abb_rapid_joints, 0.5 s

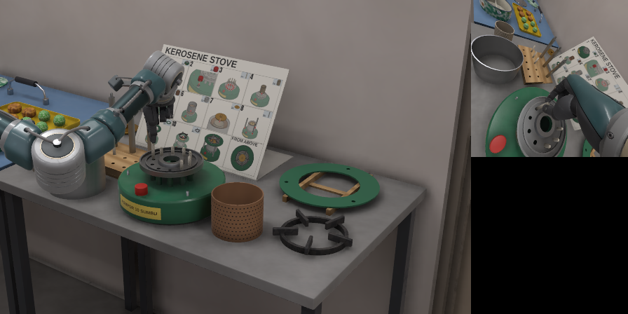R joints 18 70 1 93 99 -81 -43, 481 -395 168, 2 3 -100, 66 75 4, 0, tips 15 38 125, 16 57 126, 7 44 66, -10 41 59, -22 41 54. Torso joints 618. Base. Camera -745 -1508 840, 75 53 -40, 58 -81 1
MoveAbsJ [18.0,70.5,0.7,93.5,98.6,-81.2,-42.7], vmax, fine, tool0;
g_MoveTo 0.0;
Set_thumb [14.9,38.1,124.7];
Set_index [15.9,56.7,125.6];
Set_middle [6.8,43.8,66.2];
Set_ring [-9.6,40.8,59.1];
Set_little [-21.6,40.6,53.5];
Set_torso [618.2];
Set_base [0.0,0.0,0.0];

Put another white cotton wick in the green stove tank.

MoveAbsJ [16.2,70.0,1.2,93.6,98.2,-80.2,-43.4], vmax, fine, tool0;
Set_thumb [15.7,44.7,122.8];
Set_index [16.7,50.6,123.2];
Set_middle [6.7,43.8,66.0];
Set_ring [-9.7,40.9,59.0];
Set_little [-21.4,40.6,53.4];
